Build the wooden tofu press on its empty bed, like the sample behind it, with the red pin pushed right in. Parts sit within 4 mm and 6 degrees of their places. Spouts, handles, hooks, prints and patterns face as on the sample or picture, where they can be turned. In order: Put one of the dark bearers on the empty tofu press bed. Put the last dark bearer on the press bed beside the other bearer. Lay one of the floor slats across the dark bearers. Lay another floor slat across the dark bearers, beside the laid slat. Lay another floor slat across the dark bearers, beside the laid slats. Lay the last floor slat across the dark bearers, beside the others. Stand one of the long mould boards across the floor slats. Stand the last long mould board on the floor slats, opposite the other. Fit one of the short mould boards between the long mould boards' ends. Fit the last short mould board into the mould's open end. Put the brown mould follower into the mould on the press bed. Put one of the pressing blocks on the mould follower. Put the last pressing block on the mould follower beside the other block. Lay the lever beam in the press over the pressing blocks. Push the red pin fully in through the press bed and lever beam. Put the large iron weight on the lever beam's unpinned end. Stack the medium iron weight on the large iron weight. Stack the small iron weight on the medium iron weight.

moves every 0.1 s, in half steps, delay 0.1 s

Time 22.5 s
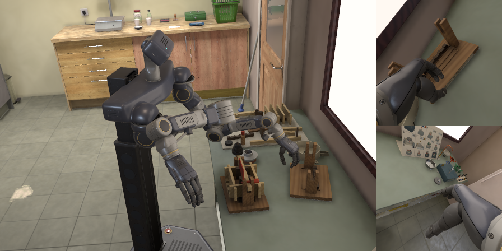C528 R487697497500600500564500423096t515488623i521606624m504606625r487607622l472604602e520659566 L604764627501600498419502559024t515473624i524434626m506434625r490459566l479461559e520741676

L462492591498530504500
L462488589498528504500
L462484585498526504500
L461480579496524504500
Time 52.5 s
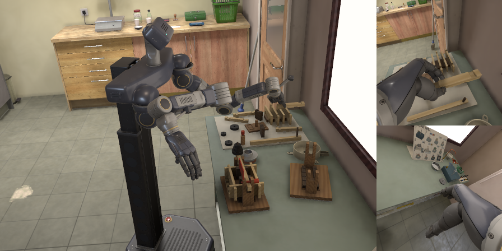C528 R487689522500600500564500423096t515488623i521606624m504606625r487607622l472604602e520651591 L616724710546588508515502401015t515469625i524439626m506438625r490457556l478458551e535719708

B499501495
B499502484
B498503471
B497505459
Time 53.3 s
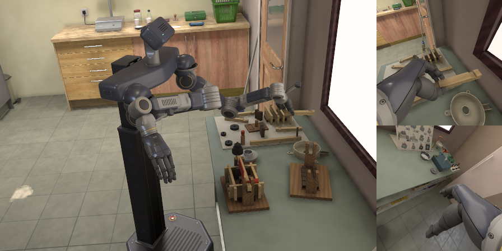C528 R463689520500600500550500413096t515488623i521606624m504606625r487607622l472604602e507651582 L623724682547588500497502400015t515469625i524439626m506438625r490457556l478458551e543719695

B494509427
B495509428
B495508431
B495507436
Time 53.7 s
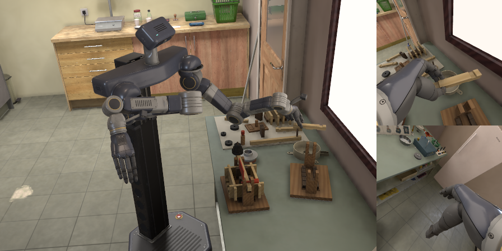C528 R432689524500600500529500404096t515488623i521606624m504606625r487607622l472604602e489651575 L624724646546588490475502403015t515469625i524439626m506438625r490457556l478458551e549718677

B495507444
B496506454
B497504466
B498502478
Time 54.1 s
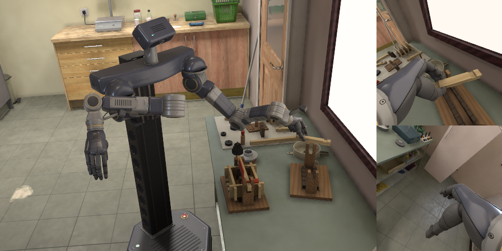C528 R409689532500600500512500401096t515488623i521606624m504606625r487607622l472604602e474651572 L619724618544588482458502409015t515469625i524439626m506438625r490457556l478458551e551718661

B499501490
hold
hold
hold
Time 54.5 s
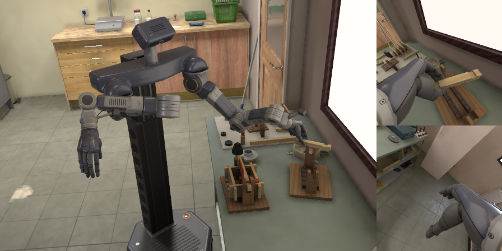C528 R403689534500600500508500400096t515488623i521606624m504606625r487607622l472604602e470651571 L618724612543588480455502411015t515469625i524439626m506438625r490457556l478458551e551718658

hold
hold
L497520486
L499540468502498500500
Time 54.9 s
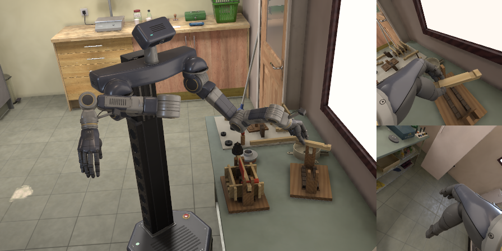C528 R404689534500600500508500400096t515488623i521606624m504606625r487607622l472604602e470651571 L618725612543588480455502411015t515469625i524439626m506438625r490457556l478458551e551718658

L503544462506488501500
L509540467510476501500
L507544470512472501500
L502552474510472501500
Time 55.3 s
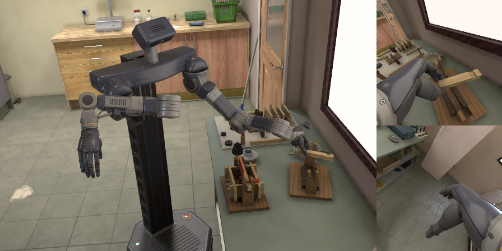C528 R404689534500600500508500400096t515488623i521606624m504606625r487607622l472604602e471651571 L619735604544589491466507406015t515469625i524439626m506438625r490457556l478458551e550715650

L498566480506474499500
L491578485502478498500
L481580488492486499500
L475574492484494499500
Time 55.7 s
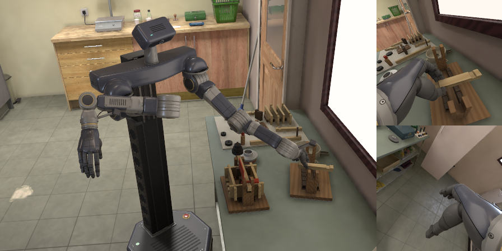C528 R404689534500600500508500400096t515488623i521606624m504606625r487607622l472604602e470651571 L618751600545589502484510402015t515469625i524439626m506438625r490457556l478458551e547707637

L478564498486500499500
L486546501490502497500
L494524503
L498506504498500500500
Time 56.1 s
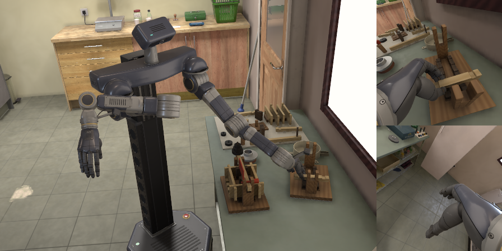C528 R404689534500600500508500400096t515488623i521606624m504606625r487607622l472604602e470651571 L615764598547588494485502401015t515469625i524439626m506438625r490457556l478458551e543713638

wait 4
L498496502
hold
hold
hold
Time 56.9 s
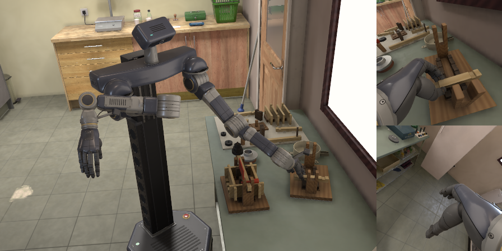C528 R404689534500600500508500400096t515488623i521606624m504606625r487607622l472604602e470651571 L615764598546588494485501401015t515469625i524439626m506438625r490457556l478458551e543714638

L500502502500502500500
L500508502498506502500
L500512504
L500510504
L498510502
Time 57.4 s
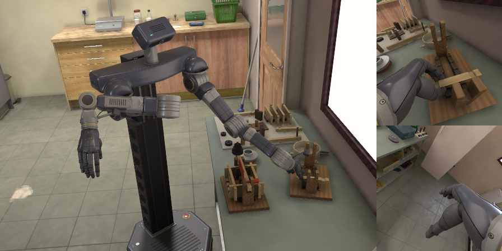C528 R404689534500600500508500400096t515488623i521606624m504606625r487607622l472604602e470651571 L615766598545589492482500402015t515469625i524439626m506438625r490457556l478458551e543715639

L498508500
L498506502
L498504502
hold
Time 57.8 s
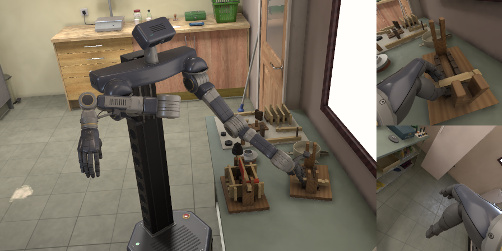C528 R404689534500600500508500400096t515488623i521606624m504606625r487607622l472604602e470651571 L615768598545589492482500402015t515469625i524439626m506438625r490457556l478458551e543715639

hold
hold
Lt502486496i499508498m500505498
Lt499500500i500501500m500501500
L498498504t500501500i500498500m500499500
